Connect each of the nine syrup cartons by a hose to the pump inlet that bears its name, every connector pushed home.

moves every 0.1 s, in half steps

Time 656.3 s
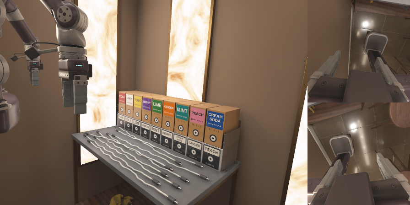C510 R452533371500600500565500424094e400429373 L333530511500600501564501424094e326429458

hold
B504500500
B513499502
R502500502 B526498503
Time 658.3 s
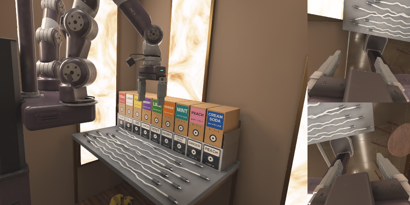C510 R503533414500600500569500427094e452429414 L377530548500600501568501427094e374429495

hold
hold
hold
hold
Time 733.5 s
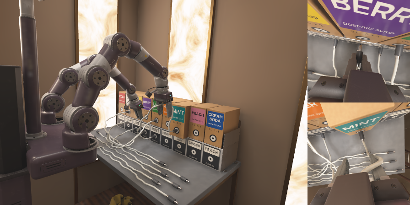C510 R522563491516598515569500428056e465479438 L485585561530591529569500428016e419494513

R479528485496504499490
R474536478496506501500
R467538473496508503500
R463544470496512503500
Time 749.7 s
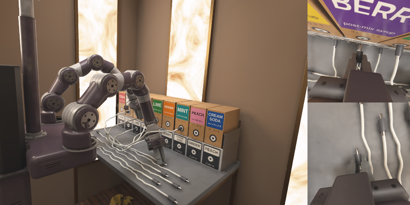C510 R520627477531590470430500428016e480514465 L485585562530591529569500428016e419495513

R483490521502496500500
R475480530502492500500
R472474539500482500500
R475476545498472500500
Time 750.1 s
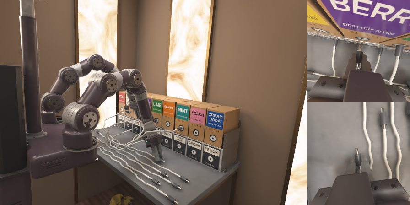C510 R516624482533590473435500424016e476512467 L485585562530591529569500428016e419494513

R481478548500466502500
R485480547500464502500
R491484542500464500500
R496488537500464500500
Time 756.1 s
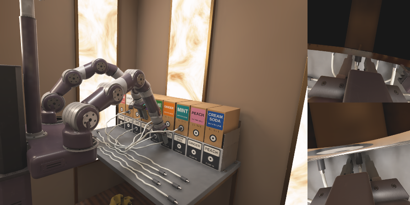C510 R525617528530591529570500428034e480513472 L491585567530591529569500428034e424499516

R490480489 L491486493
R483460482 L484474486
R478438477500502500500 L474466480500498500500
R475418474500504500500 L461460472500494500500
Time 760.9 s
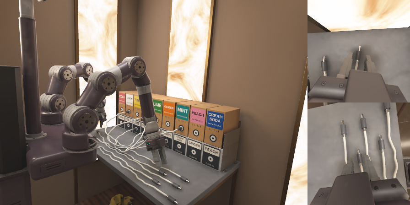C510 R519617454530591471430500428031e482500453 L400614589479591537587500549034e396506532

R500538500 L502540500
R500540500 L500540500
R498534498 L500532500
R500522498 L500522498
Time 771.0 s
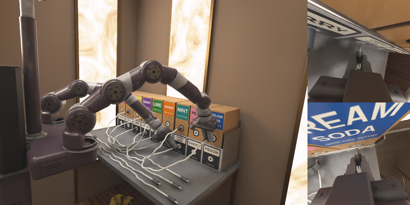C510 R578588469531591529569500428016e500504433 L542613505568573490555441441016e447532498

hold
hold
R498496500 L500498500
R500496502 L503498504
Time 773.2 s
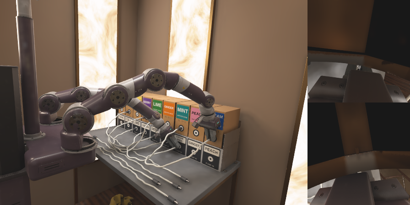C510 R583588473529591528569500428016e505511436 L547613509566574489556441441016e450539502

R495496497503500495518 L498496498501496496518
R493496497 L496496499
hold
hold
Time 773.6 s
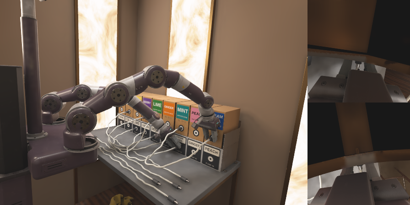C510 R583588473530591529569500428034e503508435 L547614509567573490556441442034e449537501

R493494497
R493492497 L489490498
R489484494 L480482499
R481468485500502500500 L466466501502500502500
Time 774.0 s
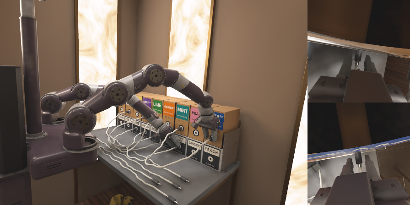C510 R582587472531591529569500428034e502507434 L545612509567573490556441442034e448534500

R474454478500506500500 L454448503505500505500
R467442471500510500500 L443428509509500509500
R464438467500516500500 L437416514512502512500
R465446469500522500500 L438408518514502514500
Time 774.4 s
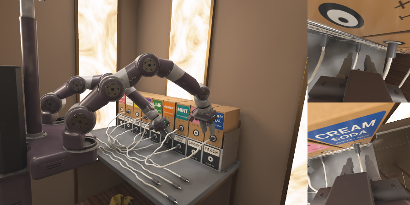C510 R577577467532590528565500424034e495496431 L537601510565576494558446439034e442516500

R469460473500526502500 L438408520515500516500
R474478480498530502500 L435412515515498516500
R479492483498532500500 L431422509512496514500
R480500487500532500500 L426440506510488513500
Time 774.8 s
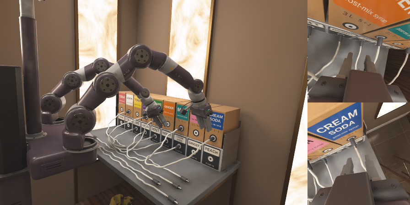C510 R571571462537591521549500413034e488490430 L524583513557582502563458434034e432498497

R480502487500530500500 L421462511508480511500
R480502487500530500500 L417482528508472509500
R480504487500532500500 L416496546506468509500
R480502489500532500500 L416504558506464509500
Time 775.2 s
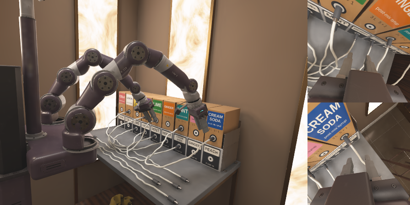C510 R568572459540591513529501404034e485487430 L508576517551585515574466443034e422488495

R480502489500532500500 L415508564506462511500
R480502487500532500500 L415508562506462511500
R479502485500532500500 L415506562506462511500
R477504485498532500500 L415506562504462510500
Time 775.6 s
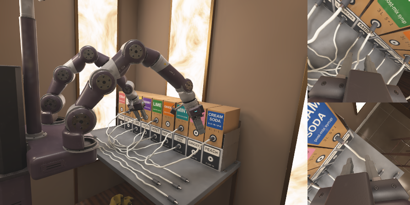C510 R563573456542591502503501400034e482486431 L489578531537588530590474466034e416485496

R477502485498532500500 L415506562504460510500
R478502487500532500500 L413508561504460512500
R478502487500532500500 L413506561504462512500
R478502487500532500500 L413506561502462512500
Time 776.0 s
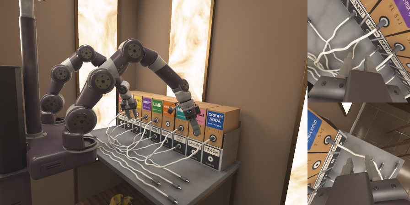C510 R559574453541591492480500402034e480485433 L472580543522589540598480491034e411484499

R480502487500532500500 L413506561502462510500
R478504487500532500500 L414506558500460510500
R475506486500532500500 L414506558500460512500
R473510486500532500500 L414506558500462512500
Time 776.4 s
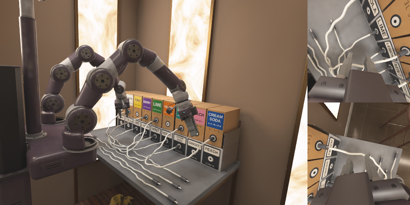C510 R555575451538591483458500409034e479485434 L455582555504590543598487518034e408484504

R469514485500532500500 L412508557500462510500
R463522484500532500500 L412506555498462511500
R459528484500530500500 L414506555498462511500
R459530484500530500500 L418506554498462511500
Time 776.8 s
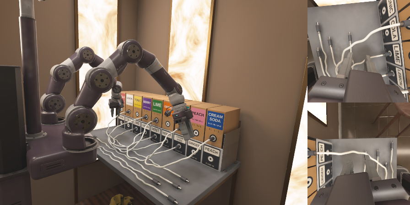C510 R548580447533591474439500421034e479486435 L437584567487591539590495543034e406486510

R459528484500528500500 L423506549497466509500
R470522489500522500500 L441504536497474507500
R478514491500514500500 L459500525499482506500
L480498513
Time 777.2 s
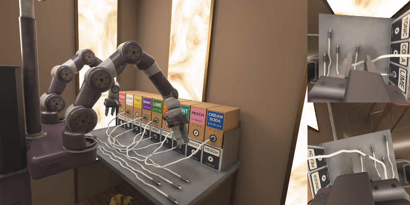C510 R542585445529591469427500432034e478487436 L425585575475591533581500559034e404488517

R495500497500502500500
hold
hold
R508498489 L489500510
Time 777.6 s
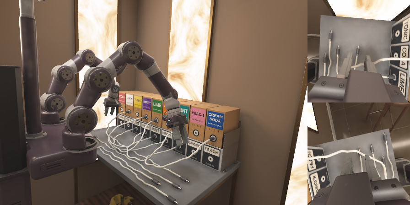C510 R541585445528591469426500432034e478487436 L424585576474591533580501560034e404488517

R522498474 L481500523500498500500
R540500457500502500500 L472502537
R550502445500504500500 L467506546502498498500
R546516448 L472524539
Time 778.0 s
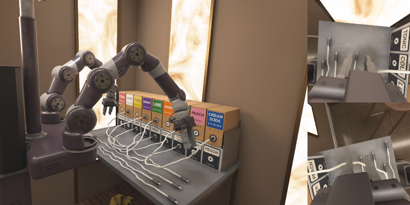C510 R550586436527591469425500434034e483488433 L419586584475591533579500561034e403489521

R534532460500502498500 L481542523
R519554479 L491558509
R507572493e519522505 L496566501e521530531
R500582498 L498570498
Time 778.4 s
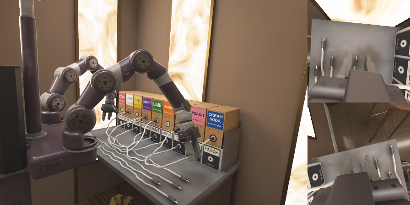C510 R554598432528591468425500434034e490495432 L417599586474591533579500562034e405495527

R500582500 L500568498
R498582500 L498568498
R498580502 L497568496
R498576502 L497564496
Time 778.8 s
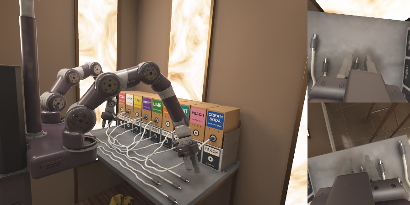C510 R554615432527591468424500435034e497505435 L417614586474591533579500562034e409504533

R498568500 L500558498
R496552501 L500548500
R495538505 L499538496
R484520517 L504522489
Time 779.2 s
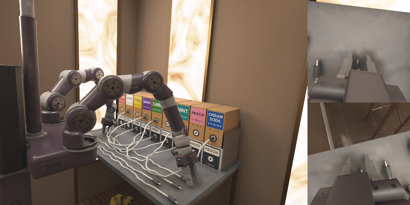C510 R553626433528591468425500434034e501514437 L417623586474591533579500562034e411512536

R474508528 L511510482
R466500538 L520502472
R462500543 L523500466
R465502536 L520502470
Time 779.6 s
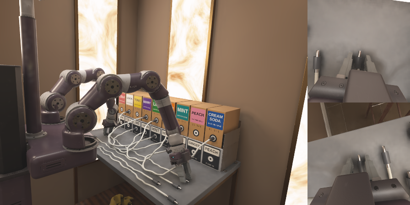C510 R546627441528591468425500434034e498514442 L422624580475591534579499561034e414512534

R476504524 L513504480
R486504512 L508504489
R493504507
L501504496
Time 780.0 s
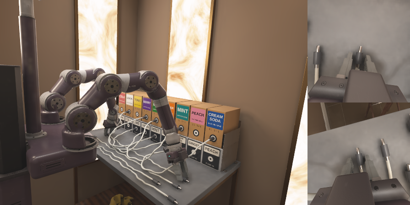C510 R544627443528590468425500434034e496514445 L423624578475591534579499561034e416513532

R496504501502500502466 L501504496498500500466
hold
hold
hold
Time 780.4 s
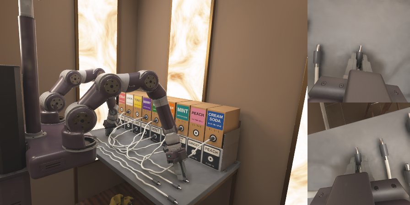C510 R543627443527591468425500434016e496514444 L423624578475591534579499562016e416513532

hold
hold
R502494502502496498500 L498496500500504500500
R502482502502494498500 L498484498500506500500
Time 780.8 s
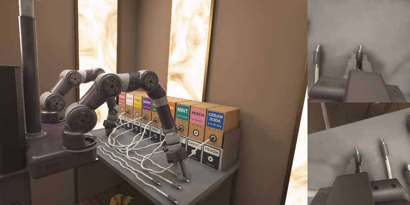C510 R544626443529591469426500433016e496514444 L423624578475591534580499560016e416513532

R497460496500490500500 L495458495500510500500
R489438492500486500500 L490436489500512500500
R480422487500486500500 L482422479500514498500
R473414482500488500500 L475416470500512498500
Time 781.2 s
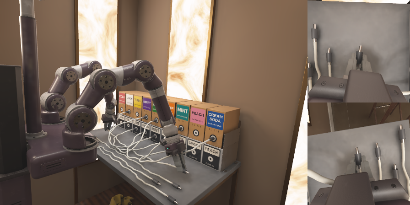C510 R541614442532591472433501426016e491504441 L421611575480591536585498553016e411502527

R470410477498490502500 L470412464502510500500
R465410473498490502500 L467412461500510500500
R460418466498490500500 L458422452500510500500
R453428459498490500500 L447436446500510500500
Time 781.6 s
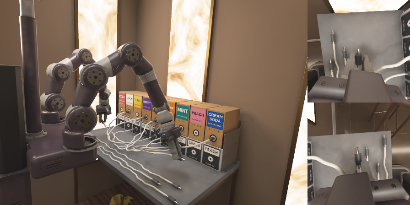C510 R534596436534591475438501421016e478489433 L414595566483591539589497546023e400487515

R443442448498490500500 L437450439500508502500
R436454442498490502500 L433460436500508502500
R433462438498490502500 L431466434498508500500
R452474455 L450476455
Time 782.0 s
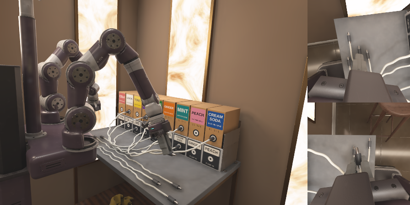C510 R522587425536591477444501417016e464479424 L401587553486591540591496540000e387478500

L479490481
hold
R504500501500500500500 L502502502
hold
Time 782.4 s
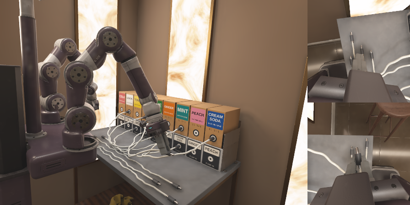C510 R521587424535591477444500417016e461478422 L400586552485591539591497541000e385477498

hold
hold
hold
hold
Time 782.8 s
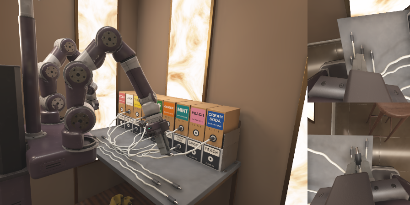C510 R521586424535591477444500417016e461478422 L400586552485591539591497541000e385477498

hold
hold
hold
L505504505500496500534
L510510515500490500500
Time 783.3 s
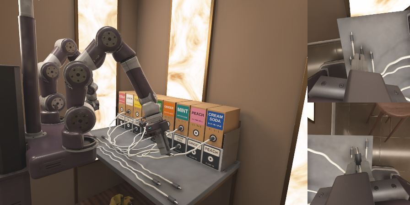C510 R521586424535591477444501417016e461478422 L401587553485591539591497542018e386477499

L521520527500482502500
L528528538500476502500
L533534543500472502500
L535538543500470502500
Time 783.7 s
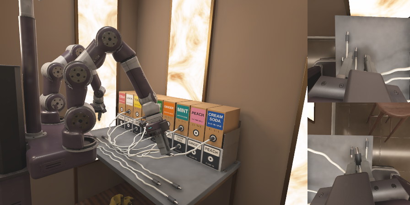C510 R521586424535591477444501417016e461478422 L407593561476591535581499558034e394483509

L534546533500472500500
L532556523500478500500
L526566510500486500500
L522570500500490500500
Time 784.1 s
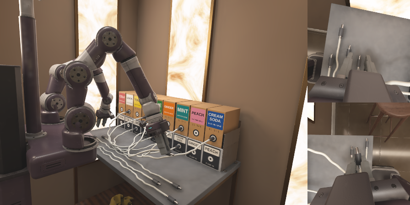C510 R521586424535591477444500417016e461478422 L413606565470591530572500569034e405494519

L517558495
L512538496502496498500
L504518497
hold
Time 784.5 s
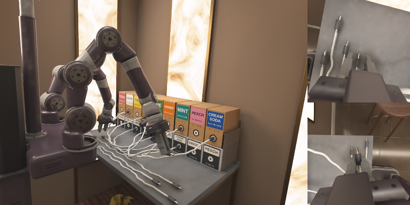C510 R521586424535591477444500417016e461478422 L415613565470591530570500571034e410500522

L498500498500502500500
hold
hold
hold
L502506500
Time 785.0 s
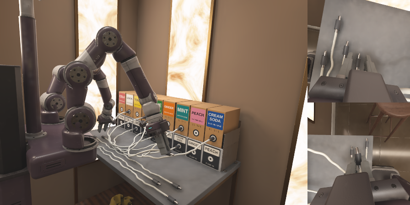C510 R521586424535591477444500417016e461478422 L415613565470591530571500571034e410501523

L504516499
L506530499
L506540499
L504540497
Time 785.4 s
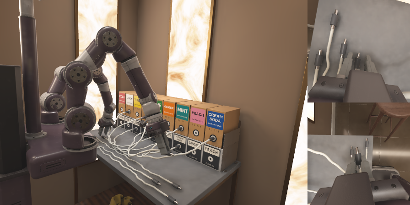C510 R521586424535591477444500417016e461478422 L417620565470591530571500571034e413505524

L501532496
L506518489
L514508484
L515504481
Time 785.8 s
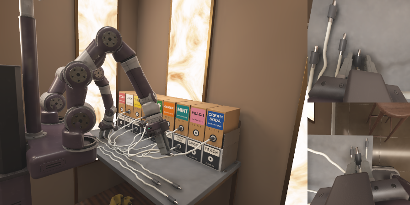C510 R521586424535591477444500417016e461478422 L419624563470591530571500571034e415509525

L514504484
L509504491
L503504495
hold
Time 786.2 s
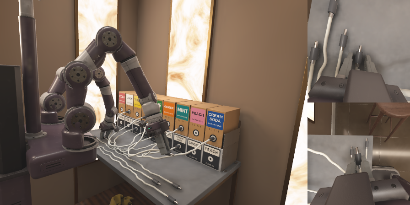C510 R521586424535591477444500417016e461478422 L420625561470591530571500571034e417510523

L502502498498502500466
hold
L497502496
hold
L497500496
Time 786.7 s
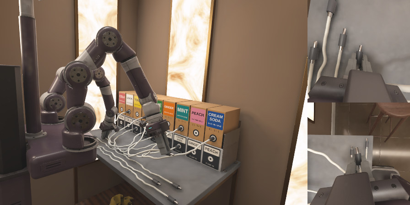C510 R521586424535591477444500417016e461478422 L421625561471591530571500570016e417510523

R495496497 L497492496500502500500
R493496493 L498480498500506500500
R488492490500498500500 L493458497500510500500
R484492486 L489440496502514500500
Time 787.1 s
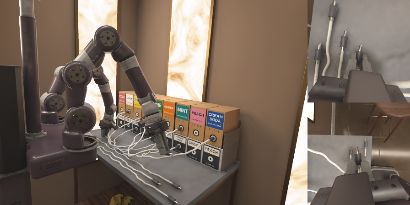C510 R520586423536591477445500416016e459477421 L420619561473591532575499566016e415506522

R481490483500498500500 L480426489502514500500
R481490483500498500500 L469416485500514500500
R481490483e489498494 L460412480500512500500e445422458
R481488483500498500500 L456414477500512500500
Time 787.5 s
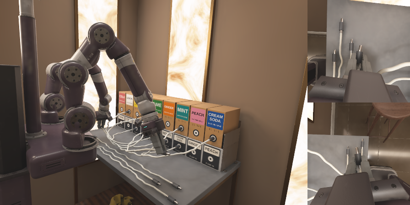C510 R516584419536591477446500416016e455476419 L414602557477591535581498558016e405492514

R479488483 L449422470500512500500
R479490481500496500500 L441432461500512500500
R481490481 L432440454500512500500
R481490483 L429446451500510500500
